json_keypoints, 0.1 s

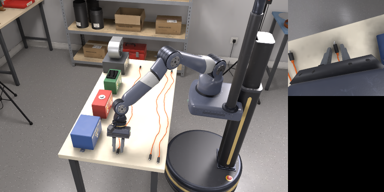R 497 521 816, -2 42 -91, 100 7 1, 30. Camera 205 1328 1824, 15 -77 -62, -98 -20 1
{"arm": {"points": [499.4, 470.0, 924.8, 472.5, 518.8, 815.7, 522.0, 522.3, 816.3]}}

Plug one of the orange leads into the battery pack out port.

{"arm": {"points": [499.5, 470.1, 924.8, 487.4, 519.8, 815.8, 507.3, 521.2, 816.0]}}
